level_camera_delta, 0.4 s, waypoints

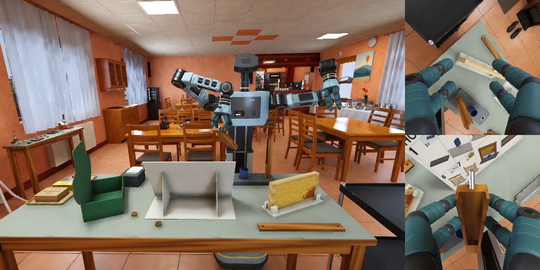R 89 226 1034, -20 95 -23, -78 -1 62, 31, tips 19 -24 130, 19 24 131, -19 24 131, -19 -24 130. L 654 105 987, -2 90 -44, -65 -34 -67, 51, tips 18 34 131, 19 -34 131, -19 -33 131, -19 34 131. Base. Camera 590, 0 24 97, 100 2 0

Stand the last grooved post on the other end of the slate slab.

R510524552471547536485t500521493i500465482m500464482r500535482 L500500501500500500501i500500499m500499499r500500499 B500500500
